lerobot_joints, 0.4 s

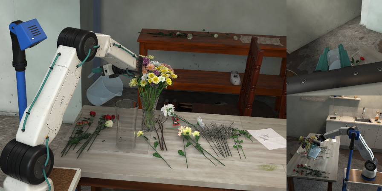R joints -66 35 85 77 77 -117, 324 689 345, -83 47 -30, 50 87 0, 22. Camera 707 -1250 1000, -8 93 -37, 99 10 3
{"j1.pos": -66.0, "j2.pos": 34.7, "j3.pos": 85.2, "j4.pos": 77.3, "j5.pos": 76.7, "j6.pos": -117.4, "grip.pos": 20}

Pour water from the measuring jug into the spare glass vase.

{"j1.pos": -64.1, "j2.pos": 35.0, "j3.pos": 85.9, "j4.pos": 81.0, "j5.pos": 80.3, "j6.pos": -120.0, "grip.pos": 0}
